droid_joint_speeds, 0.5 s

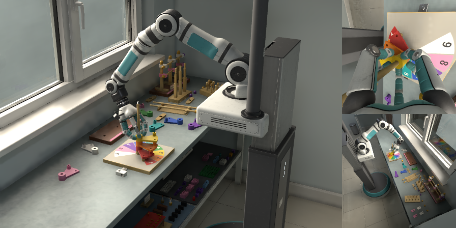R joints -9 55 90 12 67 49, 494 122 840, -54 11 -84, 53 -72 -44, 36, tips 0 -32 146, 19 -7 146, 16 22 146, -12 16 146, -25 -9 146. Torso joints 725. Base. Camera -569 1856 1865, 42 -81 -41, -89 -46 0

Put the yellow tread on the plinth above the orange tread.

[0.00, 0.01, -0.01, 0.00, 0.00, 0.00, 0.77, 0.000, 0.000, 0.000, 0.011, -0.006, 0.004, 0.001, 0.002, 0.000, -0.007, 0.009, 0.005, -0.003, -0.001, 0.000, 0.000, 0.000, 0.000, 0.000]
